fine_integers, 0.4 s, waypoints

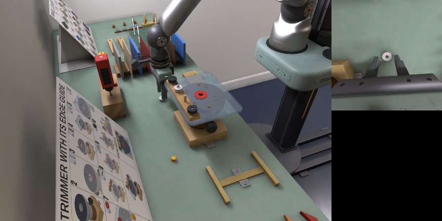R 613 42 39, 0 0 -100, 0 -100 0, 38. Base. Camera 837 805 641, -22 -72 -66, -94 33 -5
61311,4248,3943,-31392,-14,-13,3801,0,0,0

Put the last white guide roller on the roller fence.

61312,4188,1544,-31392,-5,0,3801,5,2,-2
